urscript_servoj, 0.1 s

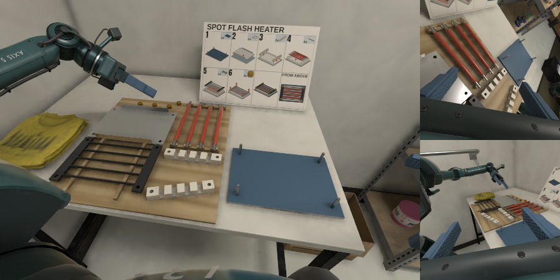R joints 11 21 16 127 -70 89 -45, 343 -143 244, 8 99 -7, 99 -7 12, 110. L joints 62 82 -58 85 -47 70 -35, 485 401 186, 37 -70 -61, -59 -69 43, 110. Torso joints 338. Base. Camera 104 36 471, 66 31 -68, 43 -90 0
servoj([0.1973, 0.3716, 0.2754, 2.2198, -1.2153, 1.5604, -0.7900]) # right
rq_move(0) # right
servoj([1.0825, 1.4297, -1.0081, 1.4764, -0.8235, 1.2231, -0.6090]) # left
rq_move(0) # left
set_torso([0.338])
set_base([0.000, 0.000, 0.0000])

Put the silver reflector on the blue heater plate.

servoj([0.1952, 0.3707, 0.2755, 2.2198, -1.2158, 1.5609, -0.7916]) # right
servoj([1.1600, 1.4493, -1.0830, 1.4628, -0.8972, 1.3143, -0.8334]) # left
